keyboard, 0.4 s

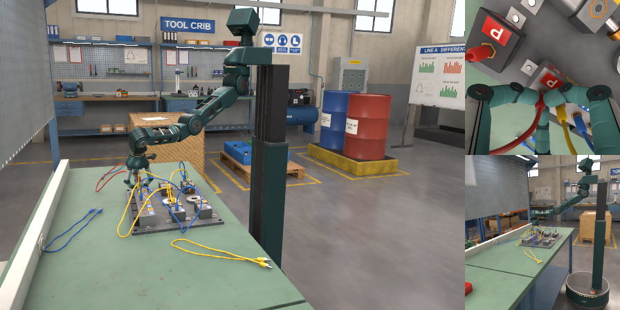R -387 503 1421, 0 100 1, 42 1 -91, 8, tips 0 -14 134, 9 5 132, -11 7 134. Base. Camera 1414, 1 24 97, 100 -2 0

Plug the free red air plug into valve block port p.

> a3 r11 s2 j1 x8
